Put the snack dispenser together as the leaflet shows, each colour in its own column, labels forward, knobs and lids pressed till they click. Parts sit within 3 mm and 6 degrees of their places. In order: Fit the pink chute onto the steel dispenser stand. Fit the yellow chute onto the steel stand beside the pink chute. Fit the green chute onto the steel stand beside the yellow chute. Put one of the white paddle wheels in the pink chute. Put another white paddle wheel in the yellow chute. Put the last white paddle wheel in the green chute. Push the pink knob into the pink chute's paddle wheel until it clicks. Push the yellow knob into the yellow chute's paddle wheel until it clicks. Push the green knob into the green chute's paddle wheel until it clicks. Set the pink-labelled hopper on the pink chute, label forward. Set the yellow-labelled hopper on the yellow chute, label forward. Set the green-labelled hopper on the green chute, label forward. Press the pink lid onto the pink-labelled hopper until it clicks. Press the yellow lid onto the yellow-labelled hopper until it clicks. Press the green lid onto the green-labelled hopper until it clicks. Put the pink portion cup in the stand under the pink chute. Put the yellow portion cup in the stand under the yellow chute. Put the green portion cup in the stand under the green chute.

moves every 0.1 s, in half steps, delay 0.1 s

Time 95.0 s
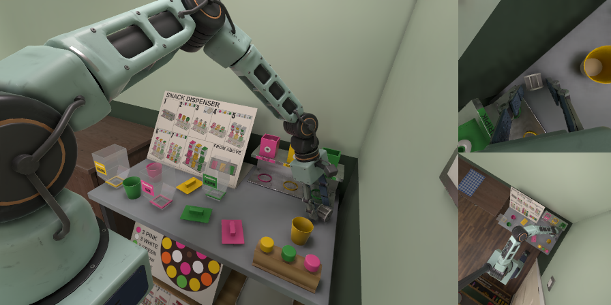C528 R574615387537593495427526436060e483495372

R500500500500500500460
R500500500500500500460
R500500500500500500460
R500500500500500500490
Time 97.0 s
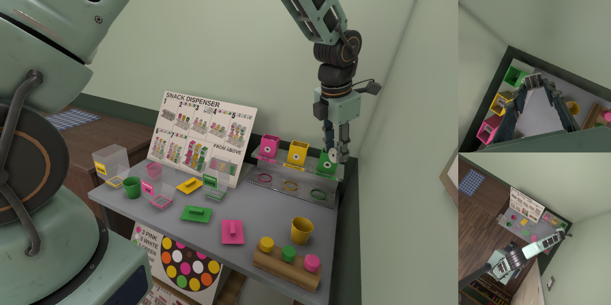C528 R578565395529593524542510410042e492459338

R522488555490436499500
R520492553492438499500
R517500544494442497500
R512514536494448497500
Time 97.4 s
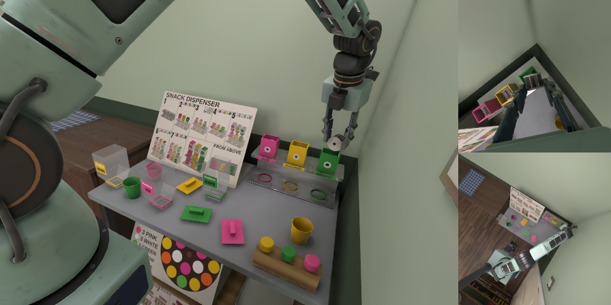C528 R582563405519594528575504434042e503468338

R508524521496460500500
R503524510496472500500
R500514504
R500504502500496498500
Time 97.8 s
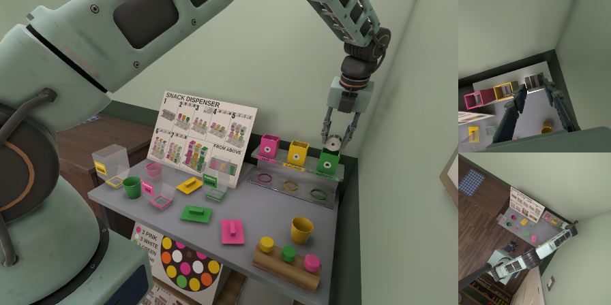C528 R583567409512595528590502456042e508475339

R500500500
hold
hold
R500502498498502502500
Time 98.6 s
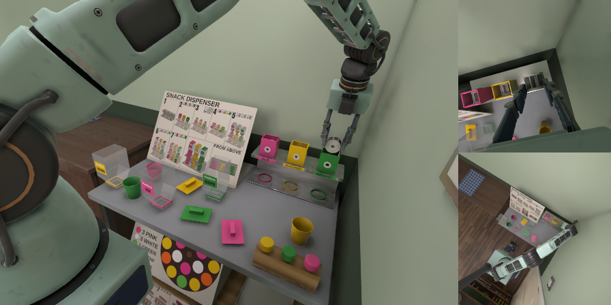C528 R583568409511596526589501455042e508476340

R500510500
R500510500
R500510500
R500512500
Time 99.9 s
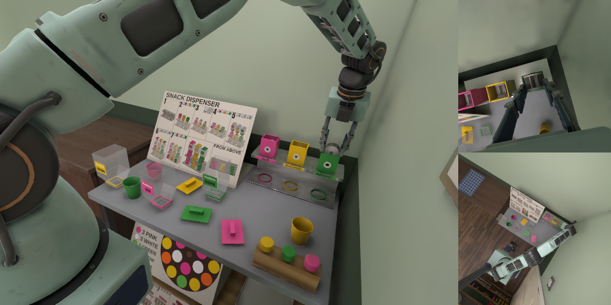C528 R583573409511596526589501455045e509478341

hold
hold
hold
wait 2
R498474498
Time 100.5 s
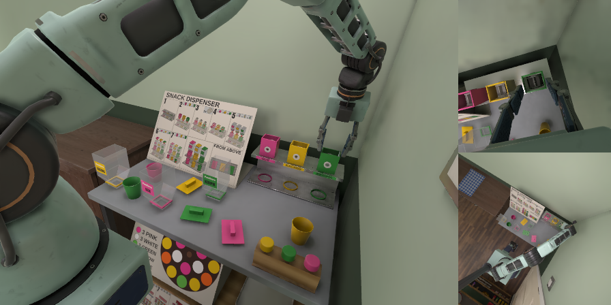C528 R583573409511596526589501455059e509478341

R495450491496496500500
R480446466482482498500
R463466438468466495500
R449490414460456494500
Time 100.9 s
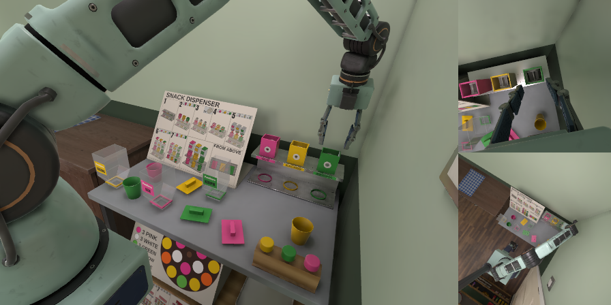C528 R579564401511598516594494468058e504471339

R441512399456454493500
R439526395456456493500
R439528395456456493500
R437528393454454493500
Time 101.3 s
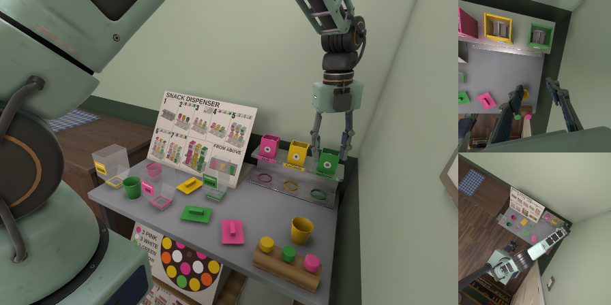C528 R567568379517598490599484504059e494460338

R439528395456454493500
R439528395456456493500
R439530395456456493500
R441540399454454493500
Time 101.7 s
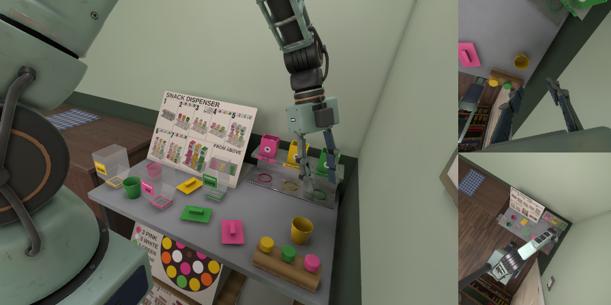C528 R553575354533588466587486546059e482453338

R448552406456456493500
R460568421458458493500
R474576441464464494500
R488568464474474495500
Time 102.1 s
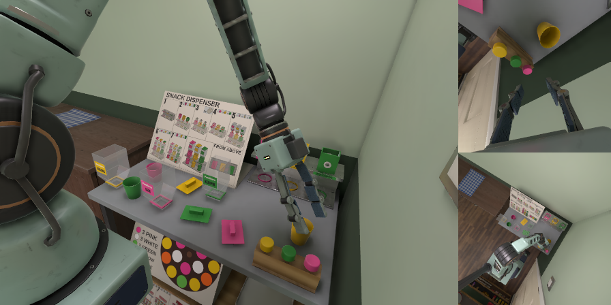C528 R546588340547576456571496570059e475459350

R496550483484484496500
R499528492
R500508498498498500500e494512513
R500500500
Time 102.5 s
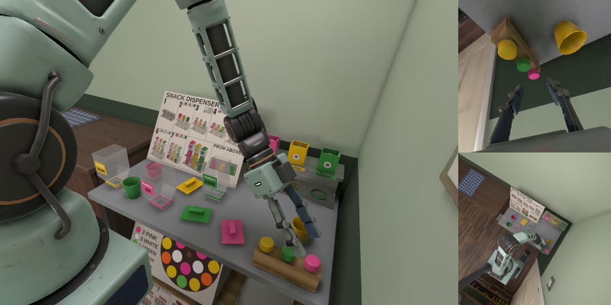C528 R546595337552572454566500575059e474465358

hold
hold
hold
R506510497500500500489
R513524495
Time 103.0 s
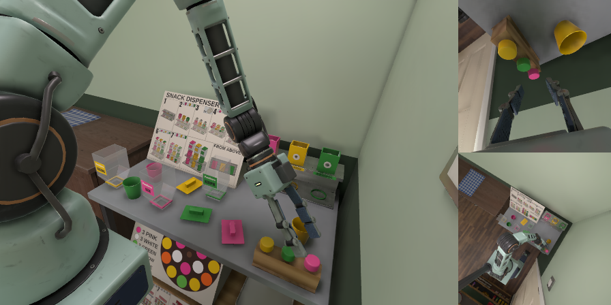C528 R546595338552572454566500575059e474466358

R517538492500500498500
R515544488
R511536491
R507522495
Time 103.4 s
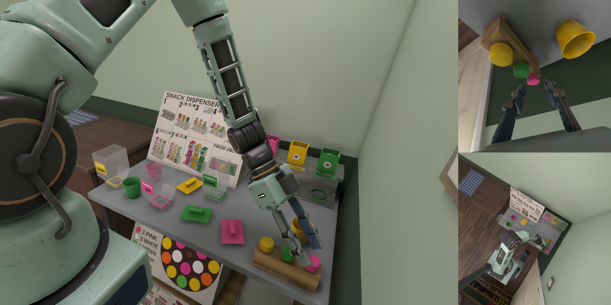C528 R549603336552572454566500575048e476474364

hold
hold
hold
R500500500500500500460
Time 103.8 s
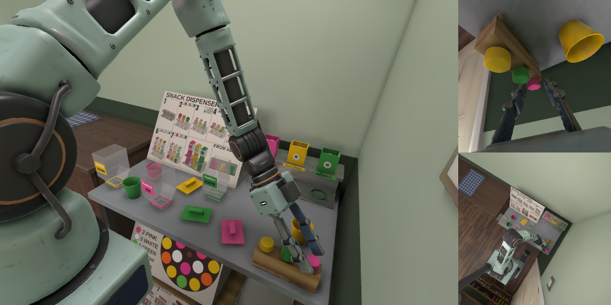C528 R549605335553572454566500575048e476475365

R500500500500500500460
R500500500500500500460
R500500500500500500460
hold
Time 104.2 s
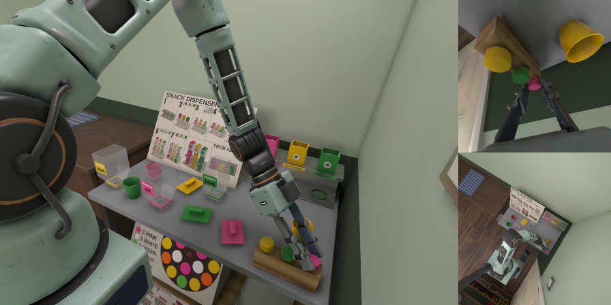C528 R549605335553572454566500575031e476475365

hold
R500492500
R500480500
R500464500
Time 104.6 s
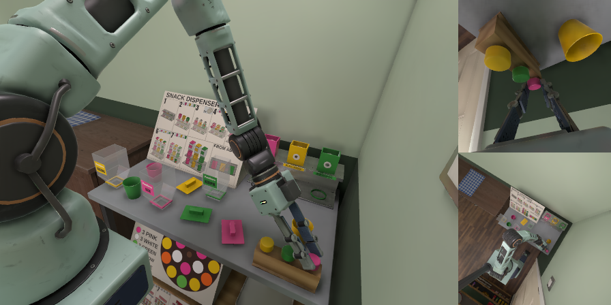C528 R549602335553572454566500575031e476473363

R500448500
R498428504506504501500
R495410510516512504500
R489416527529520507500
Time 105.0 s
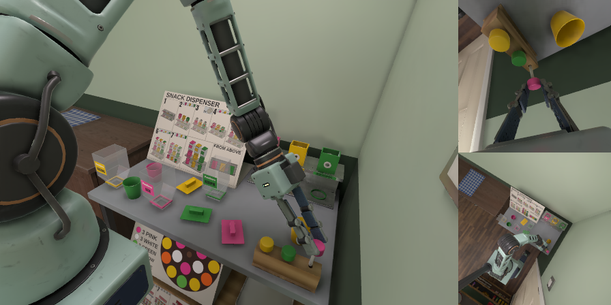C528 R549588336551575457568496573031e474459351

R480446550543528509500
R474478572553534510500
R470498585557536512500
R470508591557536512500
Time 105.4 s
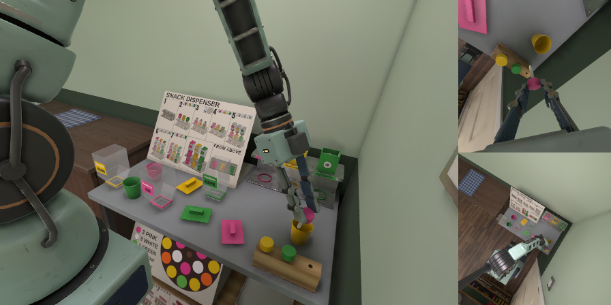C528 R543581350536590477584479550031e475448334

R468510593557536512500
R467512595559536513500
R467512595559536511500
R465512595559536511500
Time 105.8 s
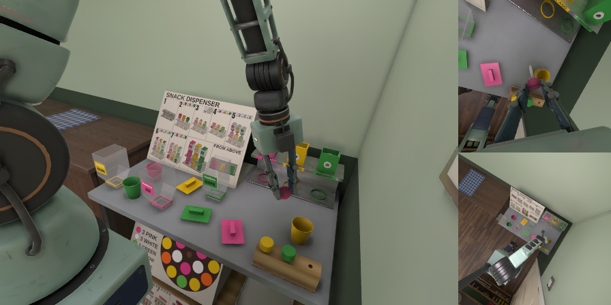C528 R535583372525596512596473511031e478447328

R465512595559536513500
R467514595561536513500
R471512595559536511500
R478508594557534510500
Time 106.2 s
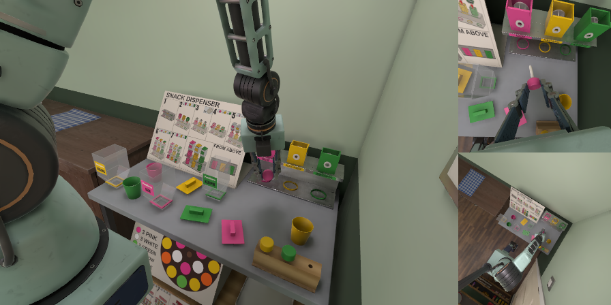C528 R529585390525588541596482480031e487449323

R486508593555532512500
R497506580545526509500
R505504563533518508500
R506502541522512504500
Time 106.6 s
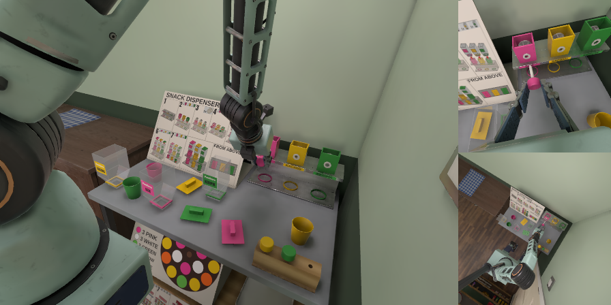C528 R528586407530573562591499458031e502458322

hold
R500500504
hold
hold
R500502502
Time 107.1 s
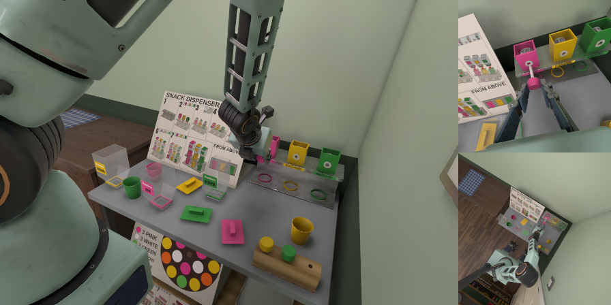C528 R528586409531570564590501456031e504460322

R499504506
R501502510
R503500510
R503500510
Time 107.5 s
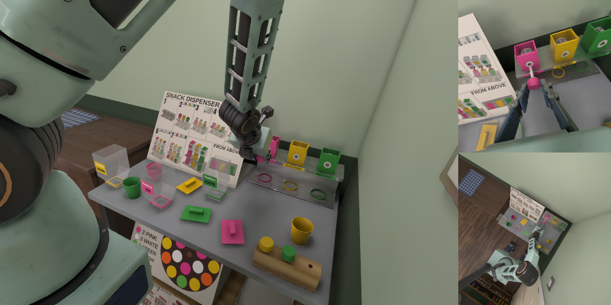C528 R528586411530570564590501456031e504460323

R505500511
R505500511
R507500511
R509502513
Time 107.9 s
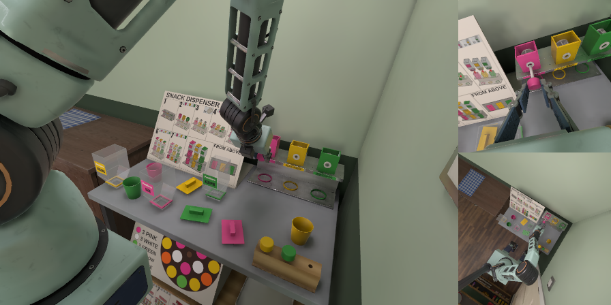C528 R529586412530570564590501456031e504461324

R508502515
R510500519
R502502502500500500500
R502498500502500498500
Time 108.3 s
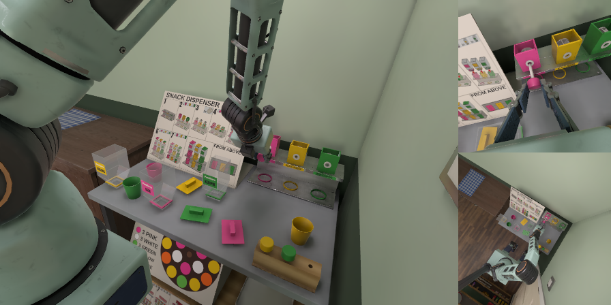C528 R529587413530571564590501456031e503461325

hold
hold
hold
hold
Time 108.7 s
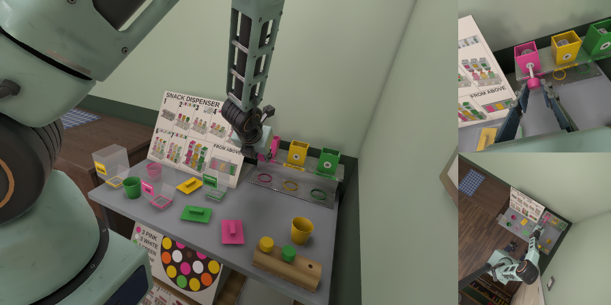C528 R529586413530570564590501456031e504461325

hold
R502498502
R503498508
R505500511
R505500511
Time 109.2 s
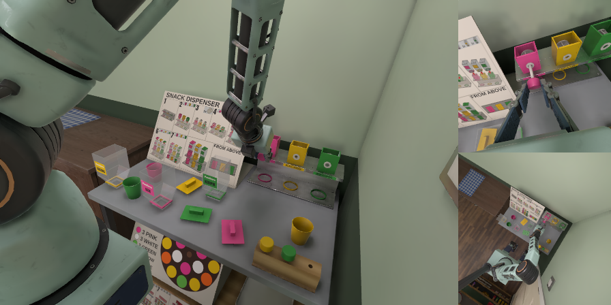C528 R530586414530570564590502456031e504461325

R505500511
R505500509
R505500509
R507498511
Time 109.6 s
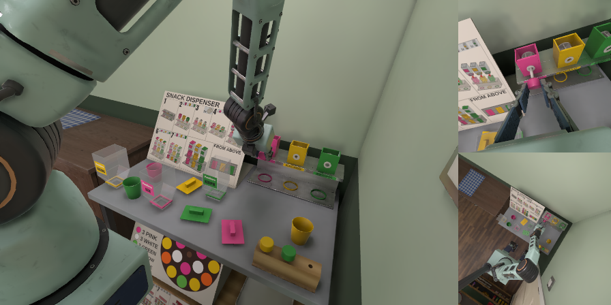C528 R531586416530570564590502456031e504462327

R505500511
R505500511
R505500511
R506500515
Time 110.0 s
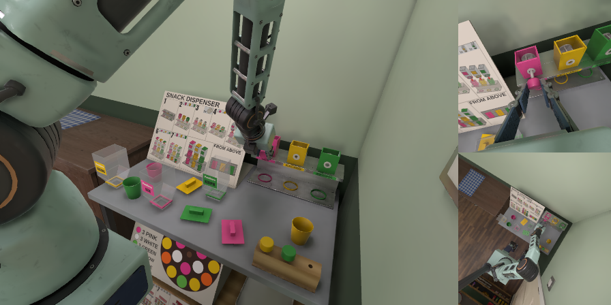C528 R531586417530571564590502456031e504462328

R510502517
R512502521
R502502502500500500500
R502502502502500498500
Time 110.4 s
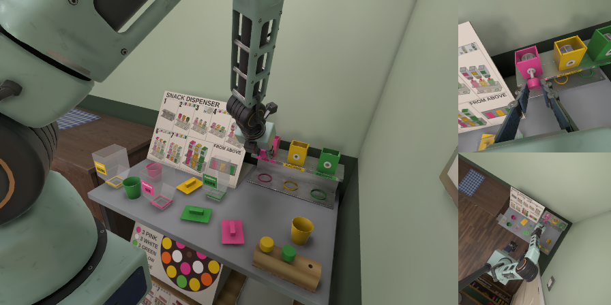C528 R532586418530571564590502456031e503462328

R500504502
R502502504
hold
hold
R493500487
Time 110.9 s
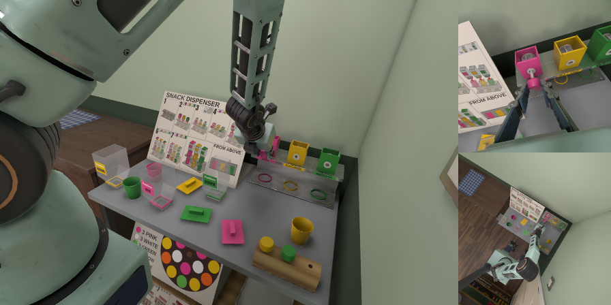C528 R531586418530570564590501456031e504462328

R485500470
R480500464
R483500468
R490500481
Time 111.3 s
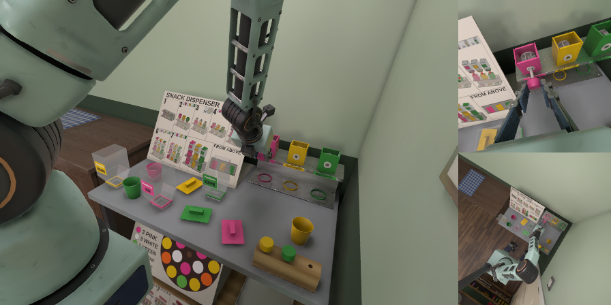C528 R529586412530570564590501456031e503460324

R497500494
hold
hold
hold
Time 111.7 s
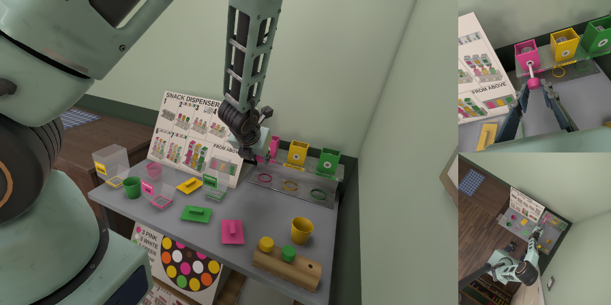C528 R528586410530570564590501456031e503460324

R502500500
R504500502
R505500507
R505500509
R505500511
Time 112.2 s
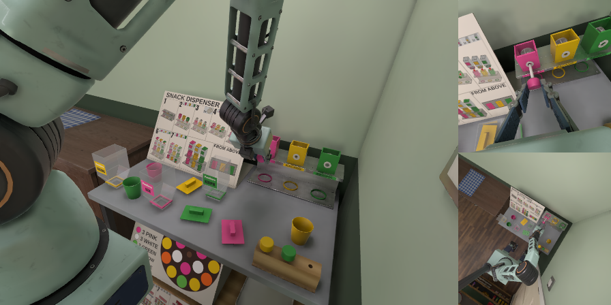C528 R529586412530570564590501456031e504461324

R505500511
R505500511
R505500511
R507500509
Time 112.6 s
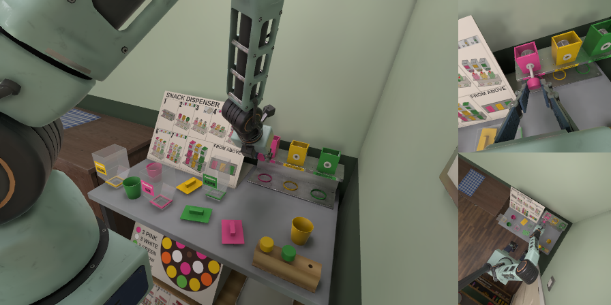C528 R530586414530570564590501456031e503461325

R507500509502500498500
R505500511
R505500511
R505500511
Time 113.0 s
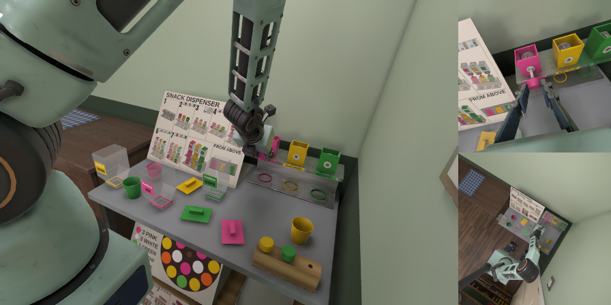C528 R531586416531570565590501456031e504462326

R505498511
R505498511
R505500511
R505500509
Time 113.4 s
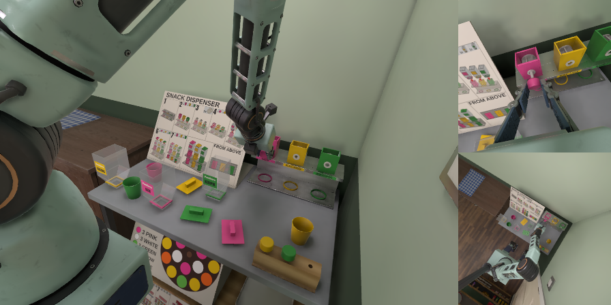C528 R532586418531570565590501456031e504463328

R505500509
R507500511
R508500515
R510500517
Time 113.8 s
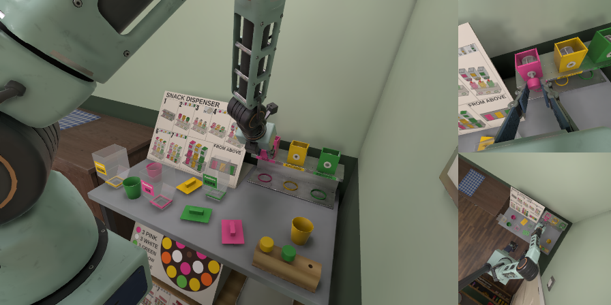C528 R532586419530570564590501456031e504463328

R502502502500500500500
hold
hold
hold
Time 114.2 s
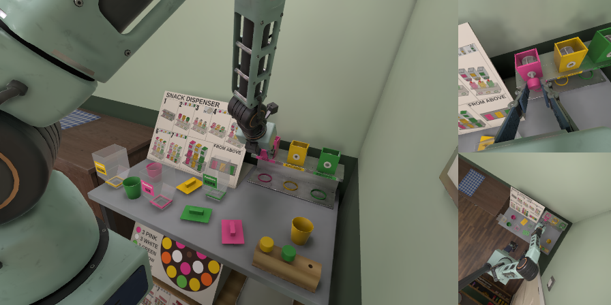C528 R532586419530570564590501456031e504463328

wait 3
R503500506502502498500
R505500511
R509500513
R510500517
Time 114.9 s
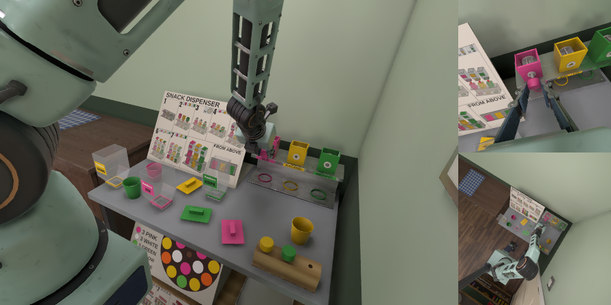C528 R532586419531570564590501456031e503463329

R512500521
R513502524502500498500
R515502528
R502504502502500500500
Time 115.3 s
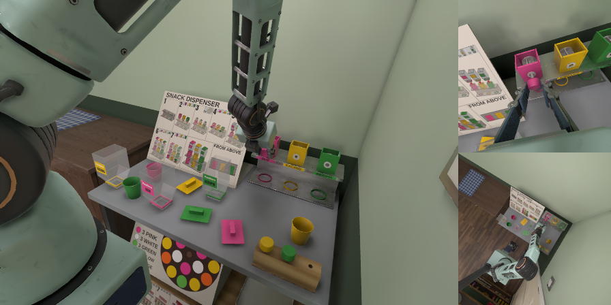C528 R533586419530571564590502456031e503463329

R502506502502500498500
hold
hold
hold
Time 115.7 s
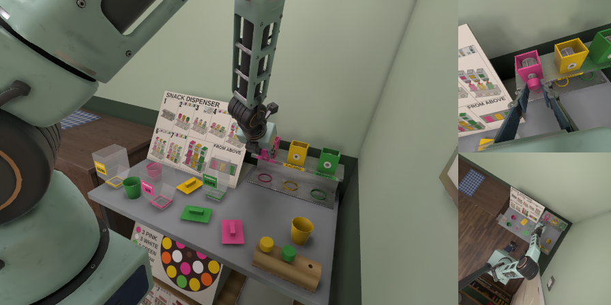C528 R533586420531570564590501456031e503463329

hold
R488500477
R477500455
R473500449502500500500
R479500457
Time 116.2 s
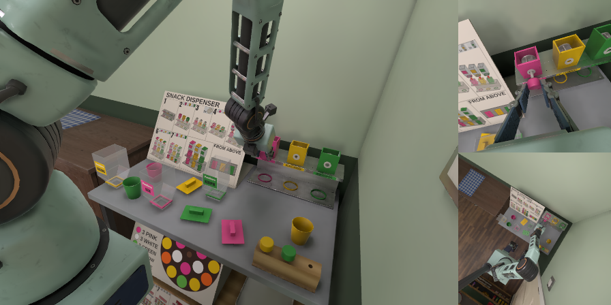C528 R530586413531570564590501456031e503461325

R489500475
R495500491
hold
hold
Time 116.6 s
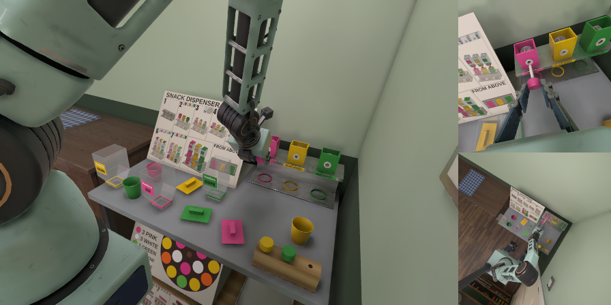C528 R528586409531570565590502456031e503460323

hold
R502498502
R504498504498500500500
R504498504
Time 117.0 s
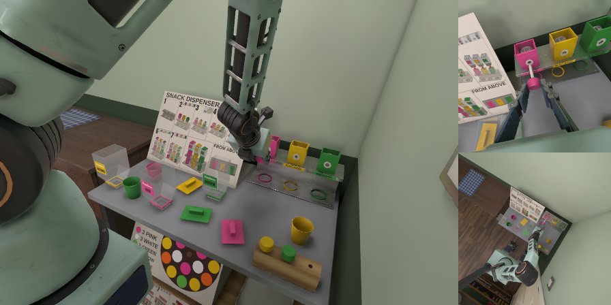C528 R528586409531570564590501456031e503460324

R503498506
R503498506
R503500508
R505500511
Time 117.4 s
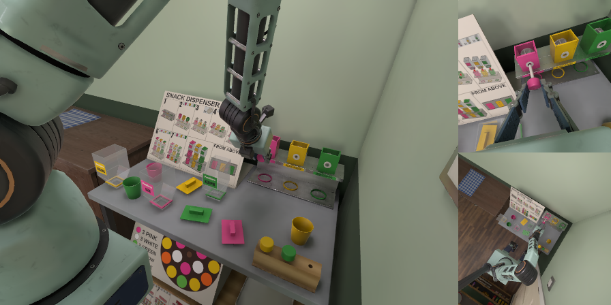C528 R529586411531570564590501456031e502460324

R505500511
R505500509
R505500509
R505500511
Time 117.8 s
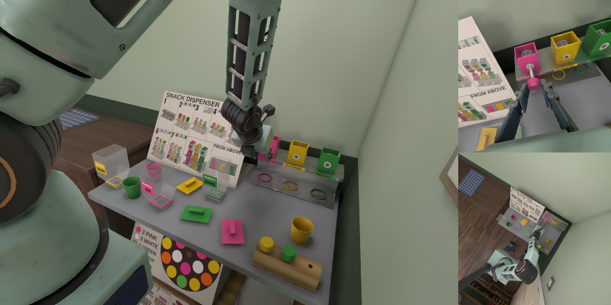C528 R530586413531570564590501456031e503460326

R505500511
R505498511
R505498511
R505500511
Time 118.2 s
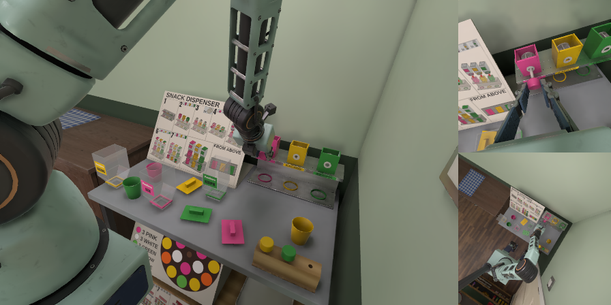C528 R531586416531570564590501456031e502461327

R505502509
R505500509
R505500509
R505500509
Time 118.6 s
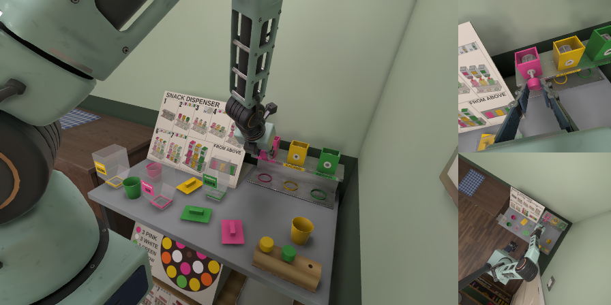C528 R532586417531570564590501456031e503462328

R505500511
R505498511
R505500511
R505500509
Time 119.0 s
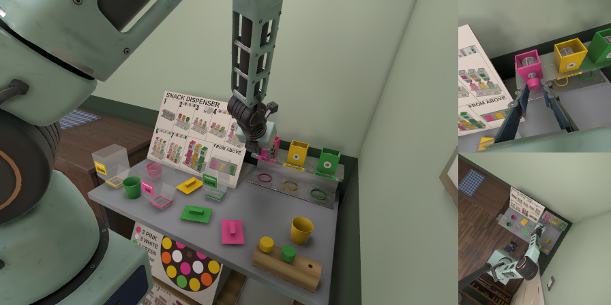C528 R533586420531570564590501456031e503462329

R505500511
R505498511
R505500511
R505500511
